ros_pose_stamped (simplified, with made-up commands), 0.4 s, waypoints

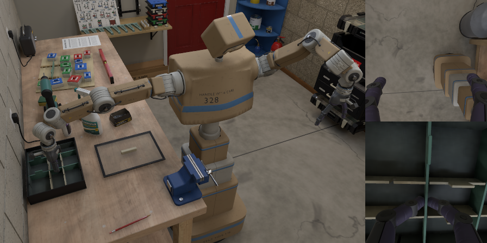R 88 -825 917, -8 -1 -100, -100 -3 8, 1, tips 0 -10 146, 0 8 146. L 440 356 1148, 0 0 -100, 0 -100 0, 126, tips 0 75 146, 0 -74 147. Base. Camera 1158 -657 1965, -72 30 -63, 37 93 2
right_pose: {position: {x: 0.0884, y: -0.8254, z: 0.9171}, orientation: {x: 0.718, y: -0.695, z: -0.023, w: 0.033}}
right_gripper: {position: 0.0011}
right_thumb: {thumb_x: 0.0000, thumb_y: -0.0095, thumb_z: 0.1457}
right_index: {index_x: 0.0000, index_y: 0.0082, index_z: 0.1462}
left_pose: {position: {x: 0.4400, y: 0.3564, z: 1.1477}, orientation: {x: -1.000, y: 0.000, z: 0.001, w: 0.000}}
left_gripper: {position: 0.1261}
left_thumb: {thumb_x: 0.0000, thumb_y: 0.0745, thumb_z: 0.1460}
left_index: {index_x: 0.0000, index_y: -0.0741, index_z: 0.1465}
base: {forward: 0.0000, left: 0.0000, turn_left: 0.000}

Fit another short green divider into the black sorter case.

right_pose: {position: {x: 0.0884, y: -0.8257, z: 0.9163}, orientation: {x: 0.718, y: -0.695, z: -0.023, w: 0.033}}
right_gripper: {position: 0.0154}
right_thumb: {thumb_x: 0.0000, thumb_y: -0.0168, thumb_z: 0.1457}
right_index: {index_x: 0.0000, index_y: 0.0157, index_z: 0.1461}
left_pose: {position: {x: 0.4400, y: 0.3564, z: 1.1478}, orientation: {x: -1.000, y: 0.000, z: 0.001, w: 0.000}}
base: {forward: 0.0002, left: 0.0000, turn_left: 0.000}
